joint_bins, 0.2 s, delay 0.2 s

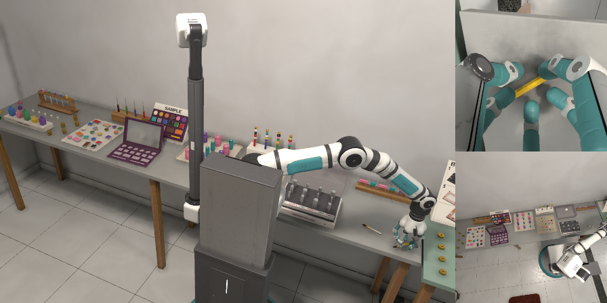R joints 65 68 59 0 54 -105, 348 -629 27, 0 0 -100, 76 64 0, 36, tips 0 -26 147, 25 -8 146, 15 21 146, -15 21 146, -25 -8 146. Torso joints 722. Base. Camera -1029 -333 1219, 77 32 -55, 40 -91 4

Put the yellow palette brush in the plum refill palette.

128 130 126 128 127 128 48 128 132 128 124 129 128 125 125 128 130 125 128 132 129 128 128 128 128 128
